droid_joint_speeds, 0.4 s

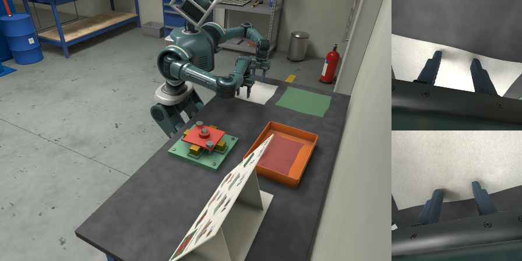R joints 86 15 -89 114 -96 84 13, 333 37 21, 2 14 -99, 100 -7 1, 50. L joints 77 72 -78 128 -89 86 -39, 348 254 21, -1 -14 -99, 100 -7 0, 50. Torso joints 317. Base. Camera 761 -1373 819, -37 72 -58, 89 46 -1

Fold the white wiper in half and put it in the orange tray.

[-0.01, -0.01, -0.01, 0.00, -0.02, -0.01, 0.01, 0.54, -0.02, 0.01, -0.01, 0.01, -0.02, -0.02, 0.00, 0.55, 0.000, 0.000, 0.000, 0.000]
